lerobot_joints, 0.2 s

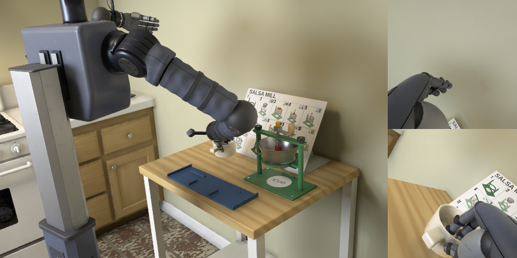R joints 34 48 -76 97 -22 -27 83, 537 -158 92, 37 16 -92, 84 38 40, 0, tips 13 39 124, 25 52 125, 1 53 124, -10 42 56, -22 42 51. L joints 56 38 -27 139 32 -90 133, 517 115 610, 59 -79 -19, -77 -61 16, 96, tips 15 12 123, 21 -106 124, 4 -106 125, -13 -107 122, -28 -104 102. Torso joints 918. Base. Camera -670 -989 693, 74 59 -33, 60 -80 -8
{"right_j1.pos": 33.5, "right_j2.pos": 47.8, "right_j3.pos": -75.7, "right_j4.pos": 96.9, "right_j5.pos": -21.5, "right_j6.pos": -26.7, "right_j7.pos": 82.6, "right_grip.pos": 0, "right_thumb_x.pos": 13.3, "right_thumb_y.pos": 38.6, "right_thumb_z.pos": 123.9, "right_index_x.pos": 24.5, "right_index_y.pos": 52.2, "right_index_z.pos": 125.2, "right_middle_x.pos": 1.4, "right_middle_y.pos": 52.9, "right_middle_z.pos": 124.2, "right_ring_x.pos": -10.1, "right_ring_y.pos": 42.3, "right_ring_z.pos": 56.0, "right_little_x.pos": -22.0, "right_little_y.pos": 42.4, "right_little_z.pos": 50.9, "left_j1.pos": 56.2, "left_j2.pos": 37.6, "left_j3.pos": -27.3, "left_j4.pos": 138.6, "left_j5.pos": 32.1, "left_j6.pos": -90.5, "left_j7.pos": 133.4, "left_grip.pos": 100, "left_thumb_x.pos": 15.0, "left_thumb_y.pos": 12.0, "left_thumb_z.pos": 123.1, "left_index_x.pos": 21.1, "left_index_y.pos": -105.7, "left_index_z.pos": 124.2, "left_middle_x.pos": 4.0, "left_middle_y.pos": -106.2, "left_middle_z.pos": 125.3, "left_ring_x.pos": -12.6, "left_ring_y.pos": -106.9, "left_ring_z.pos": 121.5, "left_little_x.pos": -28.2, "left_little_y.pos": -104.4, "left_little_z.pos": 102.2, "t1.pos": 917.6, "forward.pos": 0.0, "left.pos": 0.0, "turn_left.pos": 0.0}

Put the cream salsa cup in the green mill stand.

{"right_j1.pos": 26.6, "right_j2.pos": 55.4, "right_j3.pos": -71.1, "right_j4.pos": 101.6, "right_j5.pos": -26.7, "right_j6.pos": -22.5, "right_j7.pos": 86.1, "right_grip.pos": 0, "right_thumb_x.pos": 20.2, "right_thumb_y.pos": 70.1, "right_thumb_z.pos": 107.9, "right_index_x.pos": 20.1, "right_index_y.pos": 37.9, "right_index_z.pos": 118.5, "right_middle_x.pos": 5.4, "right_middle_y.pos": 39.3, "right_middle_z.pos": 115.9, "right_ring_x.pos": -10.2, "right_ring_y.pos": 42.5, "right_ring_z.pos": 55.8, "right_little_x.pos": -21.7, "right_little_y.pos": 42.4, "right_little_z.pos": 50.7, "left_j1.pos": 56.2, "left_j2.pos": 37.6, "left_j3.pos": -27.3, "left_j4.pos": 138.7, "left_j5.pos": 32.1, "left_j6.pos": -90.5, "left_j7.pos": 133.4, "left_grip.pos": 100, "left_thumb_x.pos": 15.0, "left_thumb_y.pos": 12.0, "left_thumb_z.pos": 123.1, "left_index_x.pos": 21.1, "left_index_y.pos": -105.6, "left_index_z.pos": 124.2, "left_middle_x.pos": 4.0, "left_middle_y.pos": -106.2, "left_middle_z.pos": 125.3, "left_ring_x.pos": -12.6, "left_ring_y.pos": -106.9, "left_ring_z.pos": 121.5, "left_little_x.pos": -28.2, "left_little_y.pos": -104.4, "left_little_z.pos": 102.2, "t1.pos": 917.7, "forward.pos": 0.0, "left.pos": 0.0, "turn_left.pos": 0.0}
